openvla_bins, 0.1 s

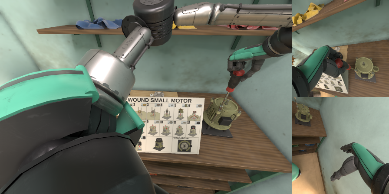R 421 244 -137, 1 77 64, 76 -42 50, 96, tips 15 -12 123, 21 106 124, 4 106 125, -13 107 122, -28 104 102. L 352 -83 401, 21 68 71, 37 61 -70, 14, tips 14 -26 124, 16 -66 125, 7 -45 63, -10 -43 56, -22 -42 51. Base. Head 57 39. Camera 586, -1 -77 -63

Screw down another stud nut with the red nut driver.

128 128 128 128 128 128 255 128 128 128 128 128 128 128 128 128 128 128 128 128 128 128 128 128 129 129 131 132 0 128 128 128 128 128 128 128 128 128 128 128 128 128 128 128 128 128 128 128 128
